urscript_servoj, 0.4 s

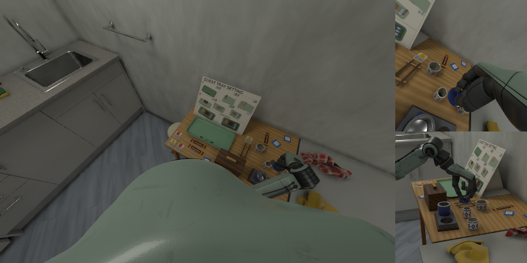R joints 82 11 110 19 -87 -27, 232 -508 127, 0 -2 -100, 64 -77 1, 6, tips 19 42 148, 31 67 150, 8 66 150, -13 51 70. Torso joints 673. Base. Camera 97 -13 858, 51 -10 -85, -18 -98 0
servoj([1.4331, 0.1862, 1.9168, 0.3236, -1.5214, -0.4795])
rq_move(242)
set_thumb([0.019, 0.042, 0.148])
set_index([0.031, 0.067, 0.150])
set_middle([0.008, 0.066, 0.150])
set_ring([-0.013, 0.051, 0.070])
set_torso([0.673])
set_base([0.000, 0.000, 0.0000])

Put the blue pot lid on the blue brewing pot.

servoj([1.4913, 0.0338, 2.1528, 0.3921, -1.6523, -0.5521])
rq_move(255)
set_thumb([0.020, 0.047, 0.147])
set_index([0.030, 0.063, 0.148])
set_middle([0.008, 0.064, 0.149])
set_ring([-0.013, 0.051, 0.069])
set_base([0.000, 0.000, 0.0005])
